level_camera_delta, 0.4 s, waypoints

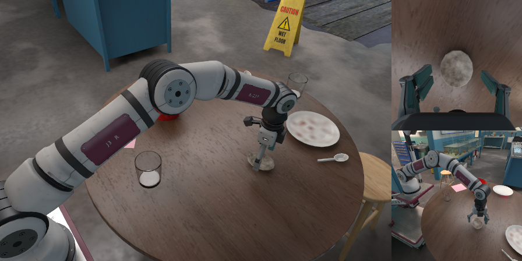R 256 720 643, 0 100 1, -49 1 -87, 100. Camera 758, 3 69 72, 100 -5 0

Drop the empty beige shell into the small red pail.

R502520500500499500500
